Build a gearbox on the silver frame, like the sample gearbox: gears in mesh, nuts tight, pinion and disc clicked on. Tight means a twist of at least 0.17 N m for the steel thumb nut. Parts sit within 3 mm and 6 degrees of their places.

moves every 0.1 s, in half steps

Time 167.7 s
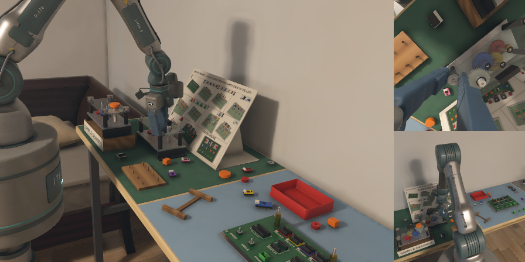C520 R476617559507599512551486585022e422477525

R509498491499600498500
R509498489502598499500
R507498487501596499500
R504498486500598500500
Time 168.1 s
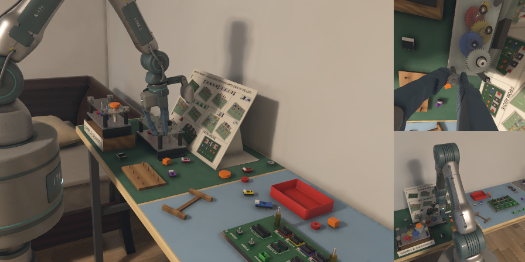C520 R478617557513599505594486530022e420476526

R502498486498600499500
R500498484498604500500
R498498486498600498500
R496498486500582498500
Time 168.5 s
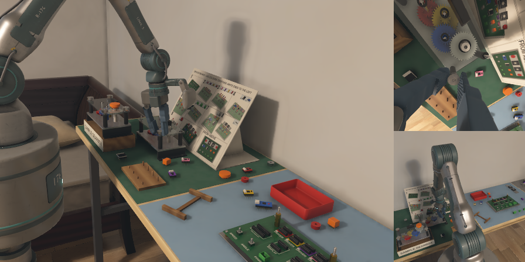C520 R478617555513599494590486460022e420477528

R497498491499556498500
R499498494500526500500
R500498496
hold
hold
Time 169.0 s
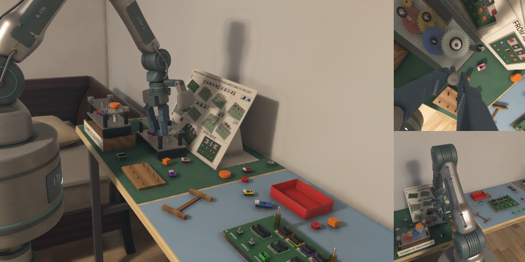C520 R477617554512599492582486444022e420477529

R502498496500494500514
R502498496500484500508
R506498498499462498500
R504498502498438501500
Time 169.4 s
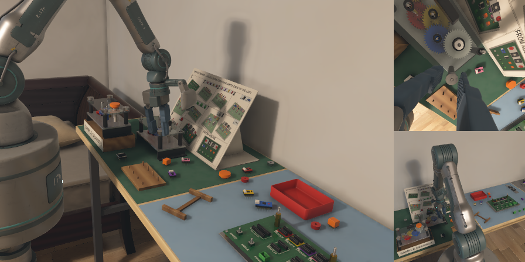C520 R478618554513599494591485460030e421477528

R500498509500414500500
R500496511500400500500
R498496511502398500500
R496498512502400500500
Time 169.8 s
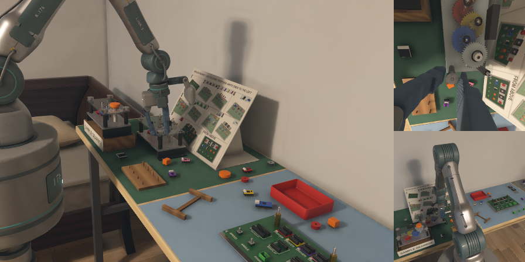C520 R478617557513599504595486529030e420477527

R492498510502402500500
R490498509500402500500
R488496507500400500500
R486496506503396500500
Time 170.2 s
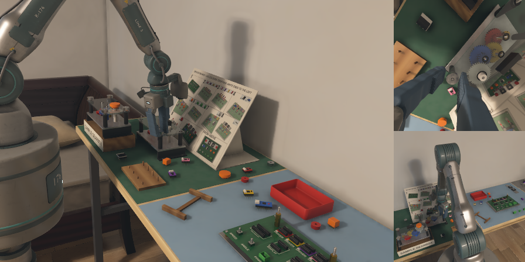C520 R477617559508599511551486585030e421477525

R485496503503394500500
R485498501500390500500
R484498500500388500500
R484498497500388502500
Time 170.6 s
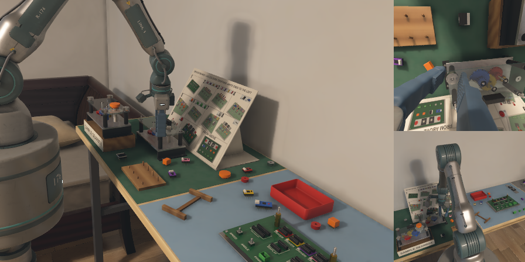C520 R474617560497599514475486596030e423478525

R485498492500388502500
R487498489502386501500
R487496487502388501500
R490496484500388500500
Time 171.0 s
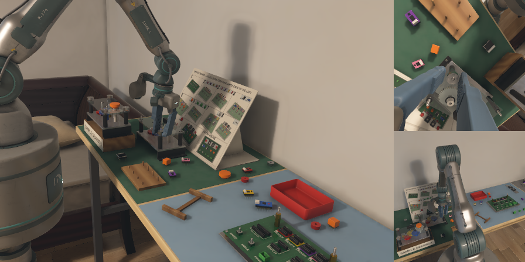C520 R472617558488599508418486555030e425479525

R493498483500388500500
R497498482500388500500
R499498484498388500500
R501498484498388500500
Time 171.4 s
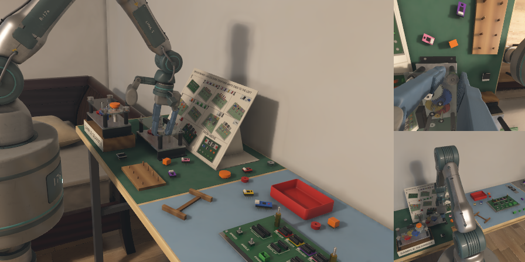C520 R471617555486599495407485467030e426480528

R506498485500388500500
R509496486500388500500
R511496489500388500500
R512498492499388498500
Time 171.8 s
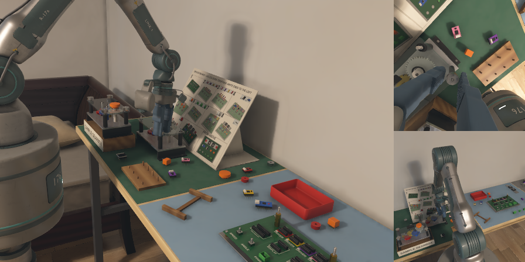C520 R473617552494599487462485409030e424480530

R512498493501396497500
R510496497500414500500
R506496499500438500500
R502498500500468498500
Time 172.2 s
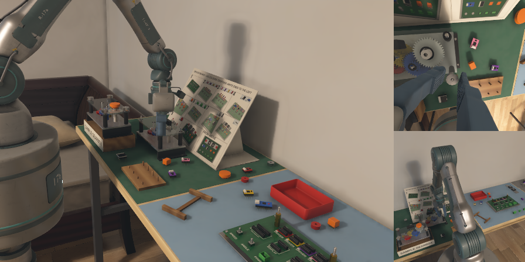C520 R475617552502599486517485403030e423479530

R498498498500490498500
hold
hold
R498498502500500500485
R497498504500504500500
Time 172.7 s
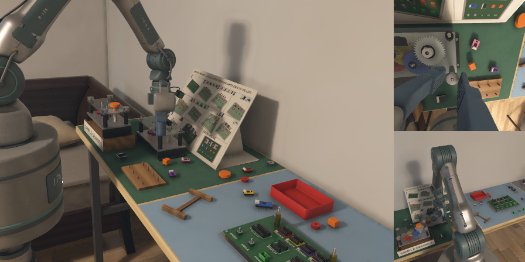C520 R475617552503599486518485403030e422479530

R496498501500518500500
R494498499500536500500
R492498499500560500500
R490498499502582500500
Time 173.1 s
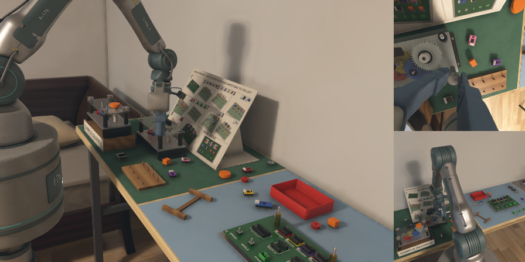C520 R474617553499599485493485401022e423480531

R488498501502600500504
R488498503500610500500
R488498508500616500500
R490498510500618500500
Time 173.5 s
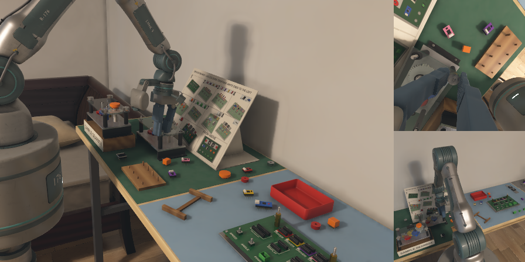C520 R472618554489599491425486435022e425481529

R494498510500618500500
R496498511500618500500
R499498512500618500500
R501498512500616500500
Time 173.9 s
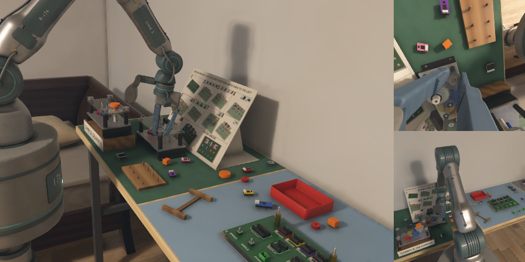C520 R471618556486599502402486515022e426480527

R504498512500616500500
R506498511500618500500
R510498508500618500500
R511498506500618500500
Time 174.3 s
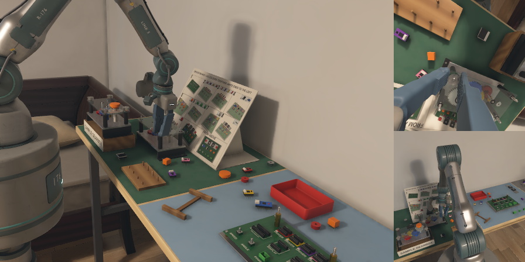C520 R473618559492599512448486584022e425479525

R512498503500618500500
R513498500501616498500
R512498497500612498500
R512498495500608500500
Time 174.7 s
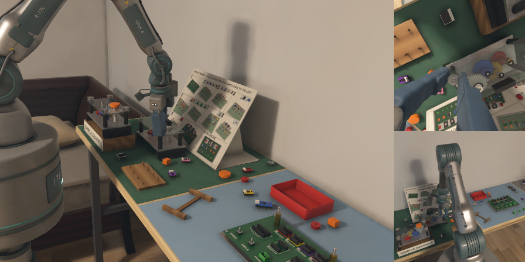C520 R475618559504599513529486595022e422477524

R510498493500604500500
R509498491499600498500
R507498489499598498500
R505498488501598498500
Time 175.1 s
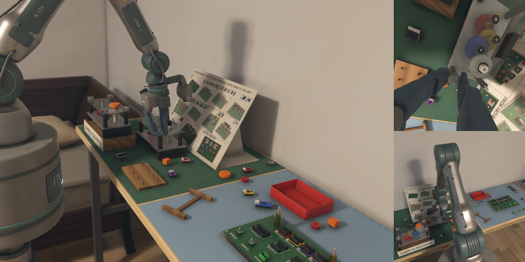C520 R477618558511599508581486557022e421476526

R503498488501598498500
R501498485500602500500
R498498486500604500500
R498498488498594498500
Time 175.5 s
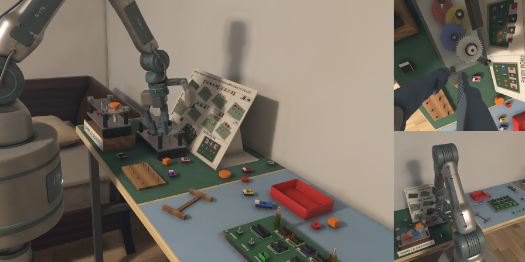C520 R478618555514599497597486478022e420477528

R496498491498576498500
R497498493500546500500
R500498496500518500500
hold
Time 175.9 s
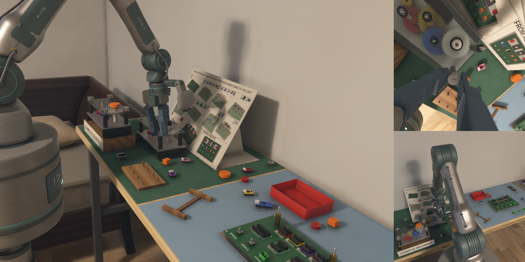C520 R477618554512599492582486444022e421478529

hold
R502498496500494500514
R503498498500484500508
R506498498500462500500
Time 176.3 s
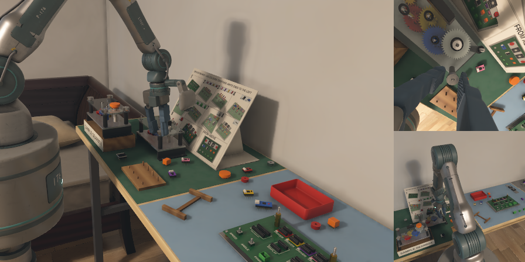C520 R478618554512599493586486451030e421478529

R504498502500438500500
R500496509502416499500
R498496511502402499500
R498496512500398500500
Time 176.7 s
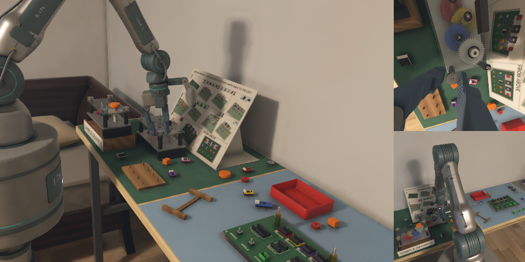C520 R479618556514599501598486511030e420477527

R496498512500398500500
R492498510502400500500
R490496509503400499500
R488496507503398499500
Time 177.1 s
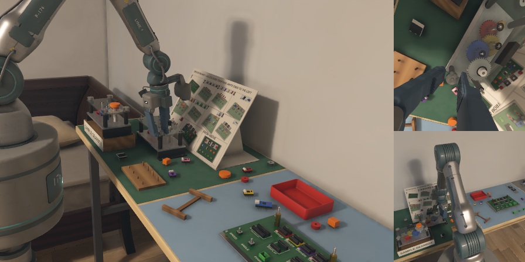C520 R477618559510599509572486568030e421476526

R487498505500396500500
R486498505500392500500
R484498503501388502500
R483496498500386502500
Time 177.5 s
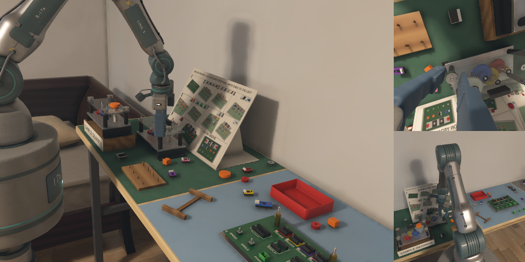C520 R475618560501599514502486599030e423477525

R484498494502384500500
R483498491502384500500
R486498487500386500500
R488496486500386500500
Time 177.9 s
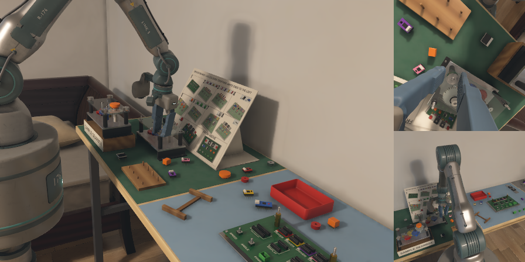C520 R472618558489599509421486560030e425479525

R492496486499386501500
R494498482498390501500
R497498486500408500500
R499498490500432500500
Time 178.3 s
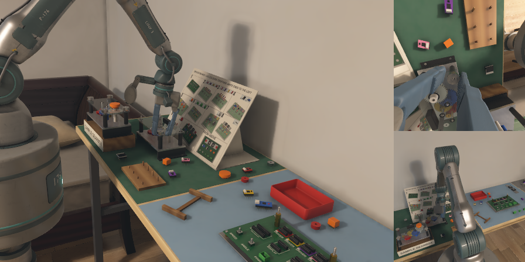C520 R471618556486599500401486497030e426480527

R498498494500464500500
R499498496500488500500
hold
hold
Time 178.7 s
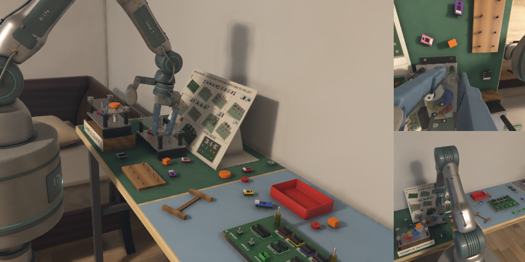C520 R471618555486599497403486481030e426481528

R500496498500502500486
R502496498500504500500
R502498500500516500500
R500498502500534500500
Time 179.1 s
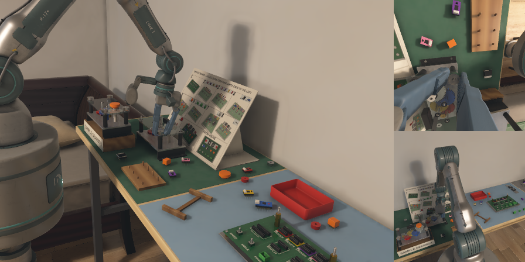C520 R471617555485599498402485489022e426481528

R499498504500556498500
R500498506500576498493
R502498508500594500504
R504498507500604500500
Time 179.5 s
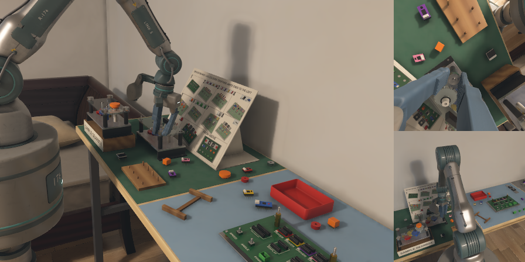C520 R472617557487599507412486546022e426480526

R507498508500608500500
R509498506500610500500
R510498504500610500500
R511498502500610500500
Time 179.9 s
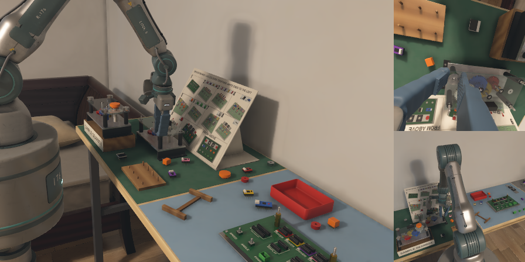C520 R474618559496599514473486595022e424478524

R513498501500610500500
R513498498500606500500
R510498496500590498500
R507498494500568498500
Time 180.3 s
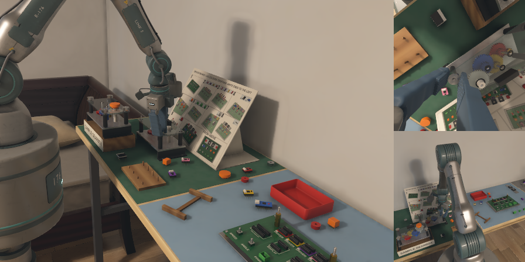C520 R476618559506599513541486590022e422477524

R505498496499538498500
hold
hold
hold
